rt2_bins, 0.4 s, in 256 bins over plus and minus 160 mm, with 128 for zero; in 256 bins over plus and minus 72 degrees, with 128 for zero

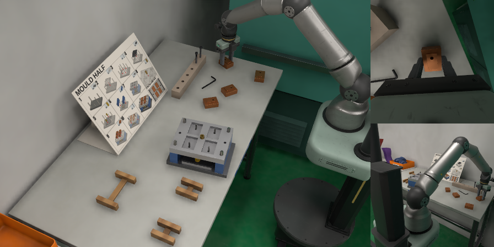R 616 -174 887, 0 0 -100, -45 -89 0, 43. Base. Camera 140 1263 1991, 30 -63 -72, -90 -43 0

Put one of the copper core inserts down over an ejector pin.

0 128 129 133 128 128 128 177 128 128 128
